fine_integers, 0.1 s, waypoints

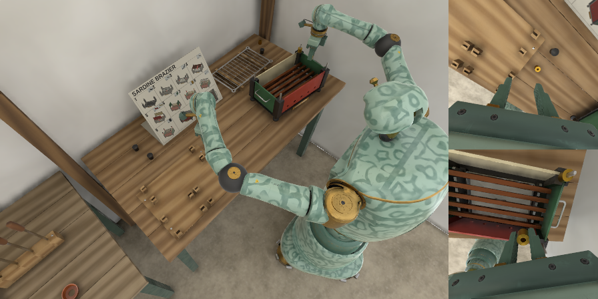R 570 -402 1031, 0 1 -100, 24 -97 -1, 21. L 627 254 996, 0 0 -100, 40 -91 0, 44. Base. Camera 127 638 1912, 38 -36 -85, -73 -68 -4
57028,-40164,103098,-31120,-3866,-27,2091,62687,25361,99619,30731,6500,43,4394,0,0,0

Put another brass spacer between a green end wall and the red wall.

54162,-42829,103088,-30748,-6184,-7,1109,62777,25374,99540,30766,6512,208,4394,-18,5,3
